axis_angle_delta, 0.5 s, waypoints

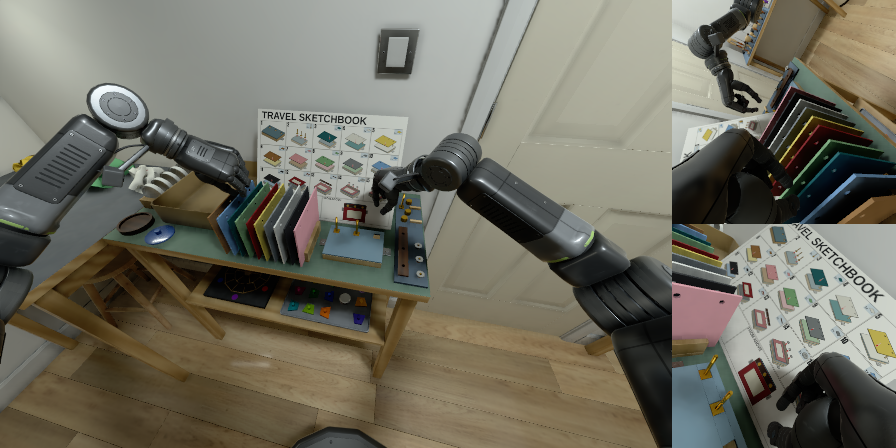R 622 -71 906, 12 10 -99, 86 48 15, 5, tips 15 32 124, 16 60 125, 6 44 73, -10 40 65, -21 39 59. L 583 265 964, 41 -5 -91, 14 99 0, 1, tips 15 -35 124, 16 -58 126, 6 -43 75, -10 -40 66, -22 -39 60. Base. Head 4 33. Camera 173 7 1259, 73 6 -68, 7 -100 -1

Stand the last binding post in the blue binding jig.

right position: 5.5 -10.5 1.5; rotation: -0.26 0.34 -0.90 8.2; gripper: 0.7; thumb: 0.0 -0.1 0.1; index: -0.1 0.2 0.1; middle: 0.0 0.0 0.1; ring: 0.0 0.0 0.1; little: 0.0 0.0 0.1
left position: 0.0 0.0 0.0; rotation: -0.50 -0.86 -0.05 0.8; gripper: 0.1; thumb: 0.0 0.1 0.0; index: 0.0 -0.1 0.0; middle: 0.0 0.0 0.0; ring: -0.1 0.0 0.0; little: 0.1 0.0 0.0
base: 0.0 0.0 0.0
